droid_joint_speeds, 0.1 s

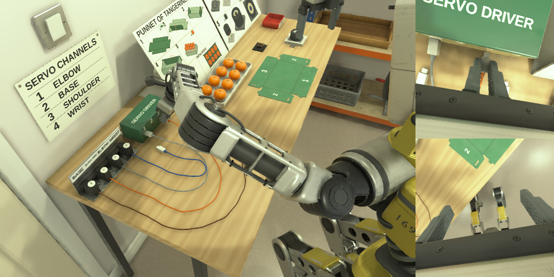R joints 146 1 -133 50 -25 105 -146, 457 -67 280, 0 0 -100, 0 -100 0, 110. L joints -48 138 34 79 102 -62 62, 575 401 41, 34 25 -91, 59 -80 0, 13. Torso joints 221. Base. Camera -168 590 711, 63 -29 -72, -45 -89 -4

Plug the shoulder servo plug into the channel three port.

[-0.02, -0.02, 0.00, -0.03, 0.00, 0.01, -0.01, 0.00, -0.10, 0.04, 0.04, -0.19, 0.06, 0.01, -0.13, 1.00, 0.000, 0.000, 0.000, 0.00]
